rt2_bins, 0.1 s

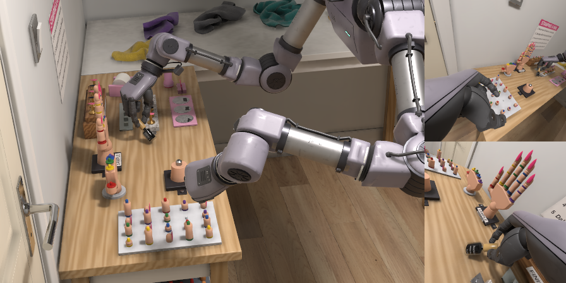R 584 -243 64, 5 4 -100, 83 55 6, 3, tips 15 33 125, 21 58 126, 5 44 69, -11 41 62, -27 38 56. L 441 311 182, -29 -67 -69, -96 25 16, 23, tips 15 -20 125, 23 -73 125, 5 -43 74, -11 -40 66, -27 -38 59. Base. Camera 565 1565 949, -9 -88 -47, -99 13 -5

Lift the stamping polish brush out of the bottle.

0 126 130 128 128 128 128 254 128 128 128 128 128 128 128 128 128 128 128 128 128 128 128 128 128 128 128 128 128 192 128 128 128 128 128 128 128 128 128 128 128 128 128 128 128 128 128 128
